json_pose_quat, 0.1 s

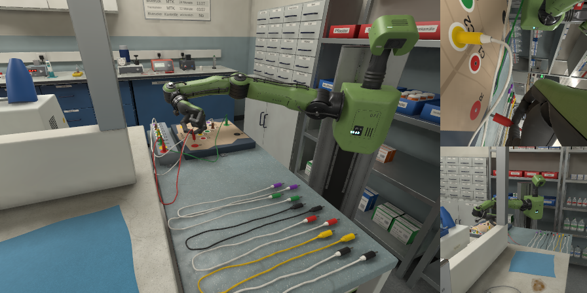R 410 -576 90, 80 30 -53, -32 95 5, 0, tips 17 37 106, 19 53 107, 6 45 63, -11 43 55. Base. Camera 1058 -207 411, -83 -34 -45, -38 93 1
{"arm": {"position": [0.410, -0.576, 0.090], "rotation": [0.475, -0.129, 0.865, 0.100], "gripper": 0.000, "thumb": [0.017, 0.037, 0.106], "index": [0.019, 0.053, 0.107], "middle": [0.006, 0.045, 0.063], "ring": [-0.011, 0.043, 0.055]}, "base": [0.000, 0.000, 0.000]}

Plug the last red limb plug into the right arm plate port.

{"arm": {"position": [0.409, -0.576, 0.080], "rotation": [0.473, -0.133, 0.865, 0.100], "thumb": [0.018, 0.043, 0.103], "index": [0.020, 0.047, 0.104]}}
